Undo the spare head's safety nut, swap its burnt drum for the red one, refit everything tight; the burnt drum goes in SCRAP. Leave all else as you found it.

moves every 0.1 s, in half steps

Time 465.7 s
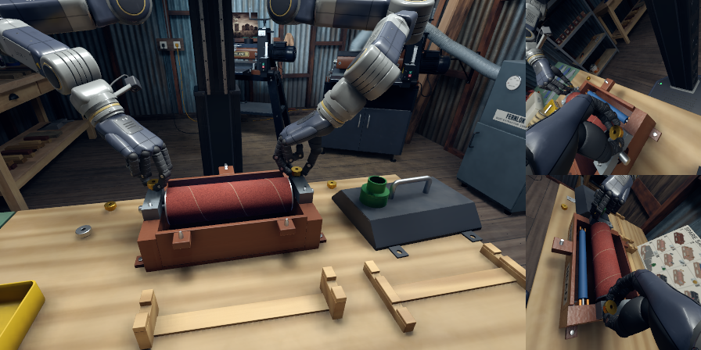C529 R445570369501600500590500456017t514530624i524563625m506563625r490542556l478542551e352502411 L519571382500600501594501466018t516469624i523436625m506436625r490457556l478458551e583498433

R499500507500570500500t505516495i498492497m500490496r500501500e503586540 L498498501499572498500t499485496i499509498m500507498
R501500506501572502500 L498498501499572498500t499485495
R501500506501582502500 L498498501500582500500
R502498505501598502500 L498500501500598500500e432490427
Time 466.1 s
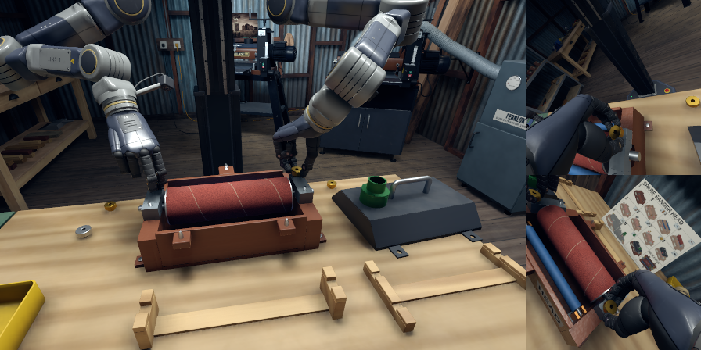C529 R444570369501600501549500413017t515531624i524564625m506563625r490543556l478542551e355521419 L519571382499600501558501419018t515470624i524437625m506437625r490457556l478458551e573498420

R502498505499606503500 L496500502499606498500
R502498505499610503500e604586458 L496498502497608499500e432480441
R504498505499604503500e610564446 L496498502498604501500
R504498505499592503500 L496500502499594498500
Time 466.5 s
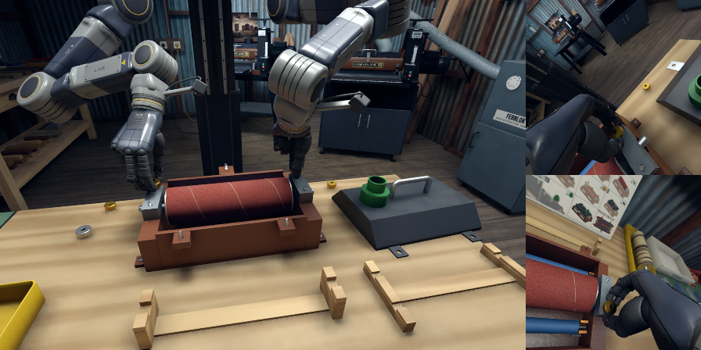C529 R445570369501600500473500404018t516530624i524563625m506562625r490543556l478542551e375539412 L519570382499600501483500401018t516469624i524437625m506437625r490457556l478458551e560494408

R502498505501562502500 L496498502499564498500
R502498505501528502500 L497498503499528498500e492514497
Le502528504
R502498505501484502500t501509498i499495499m500495498e485488496 L499498503498484501500t499492498i499505499m500504499
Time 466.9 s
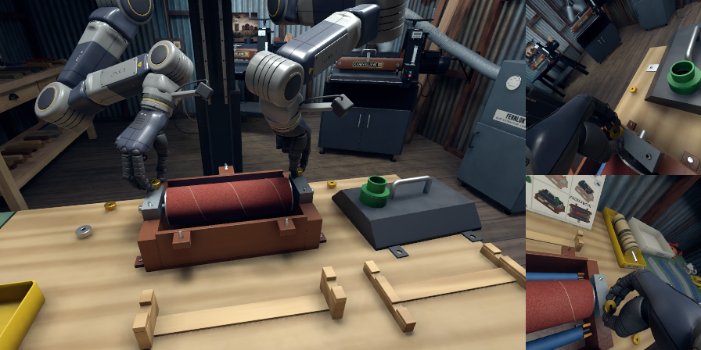C529 R445570369501600500455501411018t516530624i524564625m506562625r490543556l478542551e385544410 L518570382500600501465501406018t516469624i524437626m506437625r490457556l478458551e557496406

R502498504500448500500t500501500i500499500m500499500 L499498503498452501500t500499500i500501500m500501500
R502498504498418501500t500499500i500501500m500501500e412456524 L499500503497422499500t500501500i500499500m500499500e530518524
R502498504498400501500t500498500i500503500m500503500 L499500503497402499500t500502500i500497500m500497500
R502500504500394500500t500497500i500504500m500504500e397416533 L501500502500392500500t500503500i500496500m500496500e555522550
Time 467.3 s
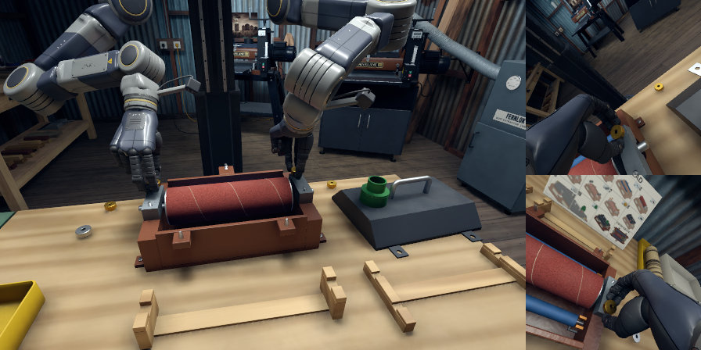C529 R444570369500600500516500401023t516528624i524567625m506565625r490543556l478542551e368535414 L518570382500600500526500403024t515472624i524434626m506434626r490457556l478458551e564500412

R500500504500390500500 L503500503500390500500
R500498504500398500500i500501500 L503500503499398498500
R499498503499414498500i500499500 L503498503500414500500r500502504l501502502
R500498500501426497500m500499499 L503498503498426501500m500500499r500501503l501502506
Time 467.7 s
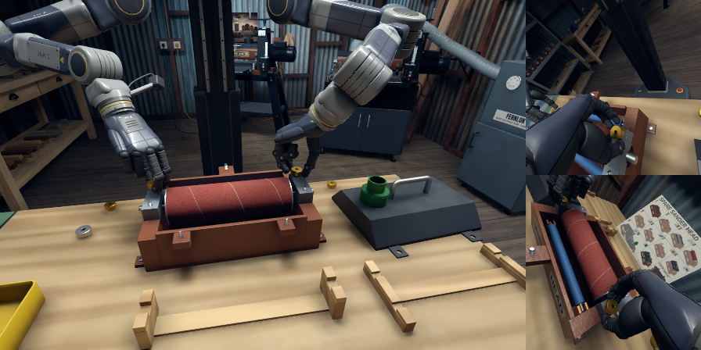C529 R444571369500600500577501436027t516526625i524568626m506568626r490543556l478542551e352512416 L519570382500600501583500445027t515474624i524432626m506432626r490458558l479460552e576506426

R499498498501430497500 L501500502498432501500r500502507l500501504e539510562
R499498498499432498500 L499500503500434500500r500500504l500501503
R500498500499434498500 L502498504500434500500r500500504l500500502
R501498502499432498500e520542486 L500498504500432500500r500500502e527504560
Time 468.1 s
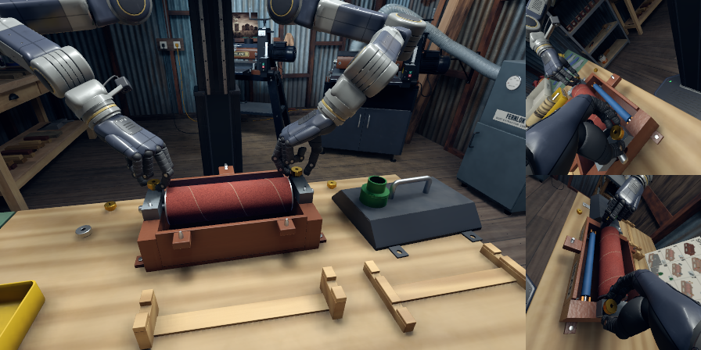C529 R444570368500600500598500482026t516526625i524568626m506567625r490543556l478542551e353501410 L519570382500600501600500493027t515474624i524432626m506432625r490459563l478461557e584508439

R502498504499420498500e533560476 L500498504500420500500t500501500r500500502l500500502
R501498502499408498500m500501501r500499502l500499501 L502500504499410498500
R503498501500414500500r500498504 L501500502500416500500r500501502l500500502e521472547
R503498501500428500500r500499504l500499501 L498498501501430502500l501500501
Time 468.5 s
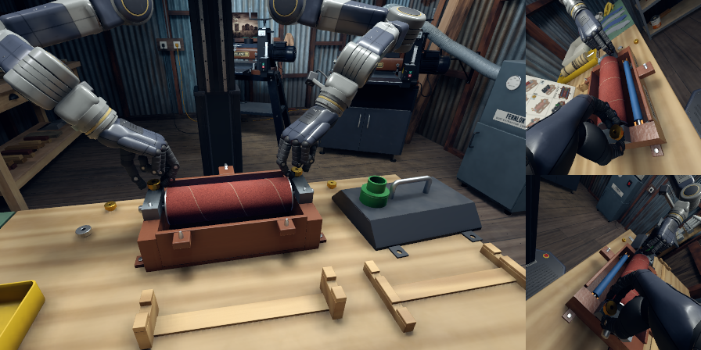C529 R445570369501600500590499543027t516526625i524567626m506568626r490541559l478541552e361510402 L519571383501600501585499553028t515475624i524432626m506432625r490459565l478461559e589504452

R500500500500436500500t499499500i500501500m501500500r500499504l501499505e547492453 L499498503500438500500e512456508
R498500501500440500500r500499504l501499505 L498498505500438500500
R498500501498438501500r500499505l501499503 L495498504500438500500
R501500502498436501500r500499503l500500502e553488456 L497500503498436501500
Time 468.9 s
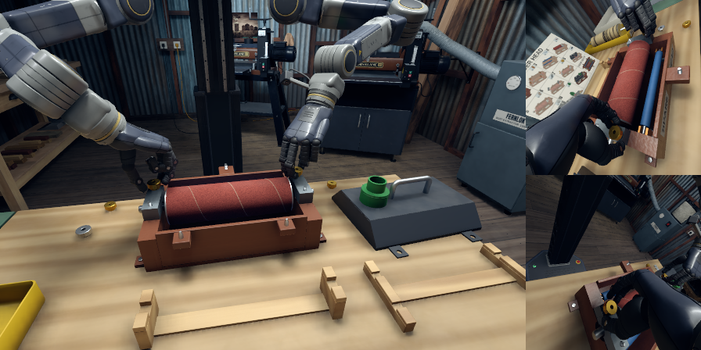C529 R444570368501600500560499580028t515525625i524568626m506568626r490540564l478539557e371509392 L518571383500600501553499585028t515475624i524432626m506432625r490460566l479461559e591500454

R501498502500436500500r500500502l500500502e555474456 L500500500498434501500
R501498502500422500500r500500501e566468453 L500498500500420500500
R501500502498404501500l501500502 L500498500499402498500
R501500502498394501500e583478460 L499498498499392498500
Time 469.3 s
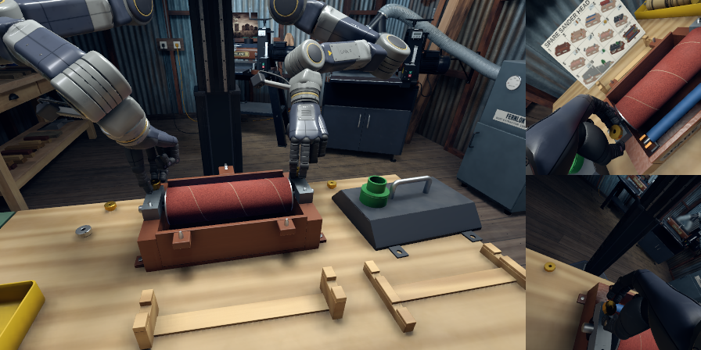C529 R445570368500600500500500600028t515525625i524568626m507568626r490540566l479539559e385503383 L518571383499600501490499599028t515475624i524432626m506432625r490460566l479461559e584521454

R501500502500392500500 L499498498499390498500
R501500502500400500500e564474476 L498500501501398497500e413574423
R499500503500414500500t500503500i500497500m500497500e549464482 L497502503501412497500t500498500i500505499m500502500
R499498503500446500500t500506500i500494500m500494500 L497500503501446497500t500495500i500507499m500504500
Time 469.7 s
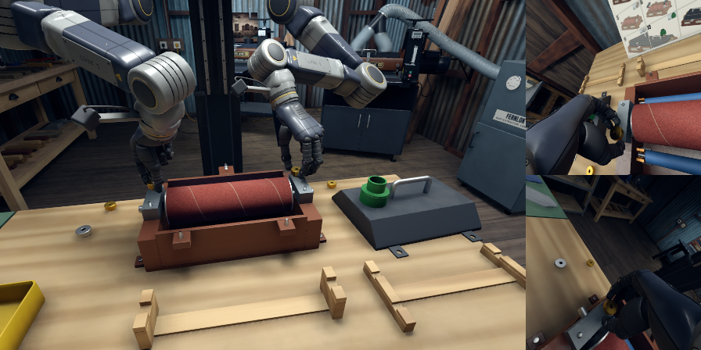C529 R445570368500600501435499576025t515527625i524567626m507566626r490540566l479539559e399497377 L518570382499600500428500569026t515474624i524434625m506433625r490460566l479461559e567537440

Lm501504500
R499498503500500500500t500505500m500499500 Lt500496500i499500500m501505500
Rt500505498i499497499m500497498 Lt500501500i499501500m500501500
R501500502t501511496i499494498m499494497r500501498l500500498 Lt500495499i499504499m500503499r500500499
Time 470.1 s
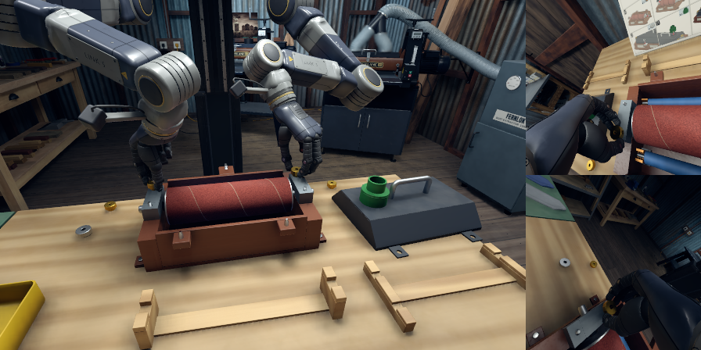C529 R445570368500600501433499574020t515529625i524565626m507564626r490540566l479539559e400496377 L518570382500600500426500567022t515472624i524435626m506435626r490460566l479461559e564538438

Rt502517494i498491497m499490496r500500497 L499500503t501489497i499507498m499505497r500500497l500500497
R499498503499502498500l501500497 L499500503500502500500i499507498
R499498503499520498500i499491497r500500497 L500500504500520500500t501489497i499508498m500506498r500500497
R499498503500542500500r500500497l501501498e485508505 L500500504500542500500r500500497l501499498e540474526
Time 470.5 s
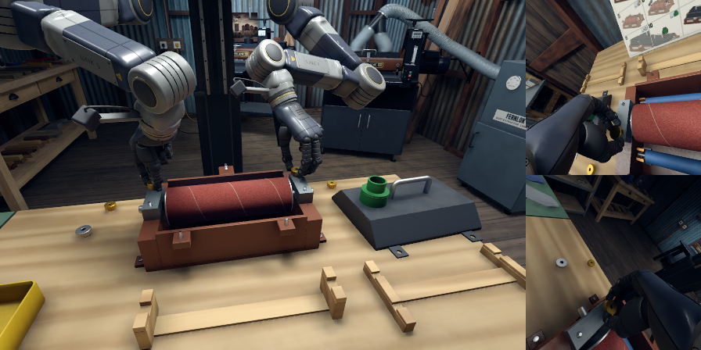C529 R445570368501600501441500581018t515530624i524564625m506563625r490540562l479539556e399497377 L518570383500600500433500575019t516470624i524437625m506436625r490460563l479461556e566538439

R499498503500570500500m500492497l500500498 L501500502500570500500t500488497m500506498r500500497l501499498
R498498501500594500500r500500497l500500498e448520517 L501500502500594500500t500486496i499509498m500507498r500500497l501499498e581434567
R498498501500606500500 L500500504500606500500t501484495m500507497r500500497l500500498
R498498501500606500500r500501497l500501498e423520535 L500500504501608502500i498508497l500500498
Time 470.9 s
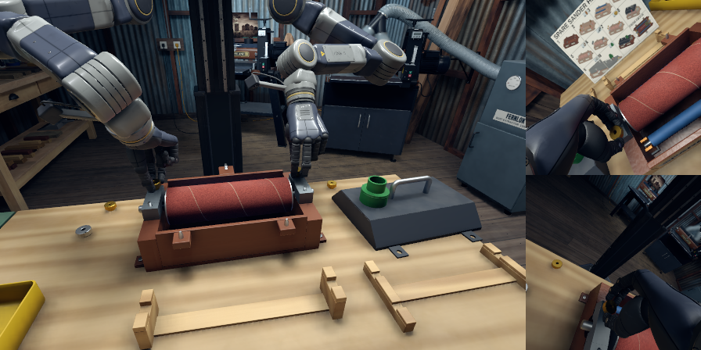C529 R445570368500600500509499600018t515530624i524563625m506563625r490540559l479540554e388501381 L518571383501600501498499600018t515469624i525437626m506436625r490460559l479460554e581524452

R499498503500598500500 L500500504501600502500i498509497r500499498l500500498
R497498503500590500500e428514544 L500500504501590502500m499508497l500499498
R497498503500580500500r500501498l500501498 L499500503501580502500
R497498503500566500500e447506539 L501500502501566502500r499499499
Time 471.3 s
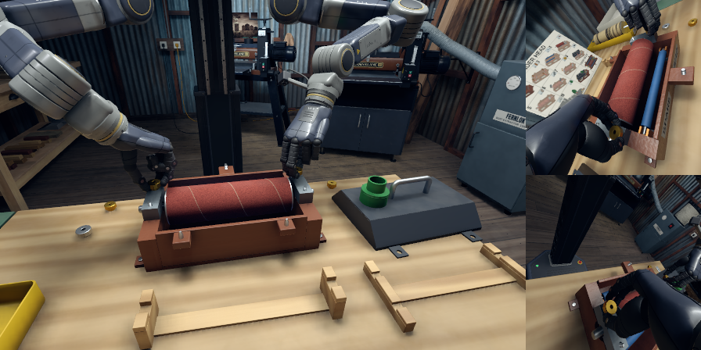C529 R445570368500600500567499574018t515530624i525563625m506563625r490541557l478541552e372504391 L519571383501600501559499581018t517469624i524437625m505436625r491459558l479459551e590500454

R499498503500558500500 L503498501498558501500
R499498503500560500500r499502499 L502498499498560501500t497486495r499499499
R499498503500562500500e457500541 L500500500500564500500
R499498503500560500500 L498498501501564502500t494486496m501506498r500499499
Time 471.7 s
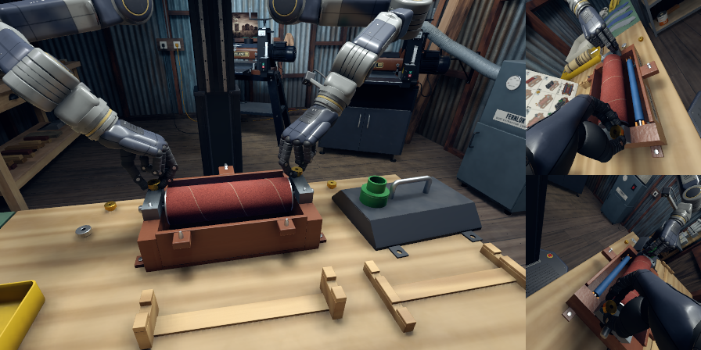C529 R444570368501600501593499536018t514530624i525563625m506563625r490543556l478542551e362505399 L519571382501600500588499547017t520469624i524436626m505437624r490458557l478459551e590496450

R500498504500558500500e465488535 L499498503501562502500
R500498504500558500500 L499498503500560500500t493486495i498511496r500499499
R500498504500558500500t504515496m500493497 L497500503500558500500
R500496504500556500500t505511498i498494499m500494498e480468518 L498500505500558500500
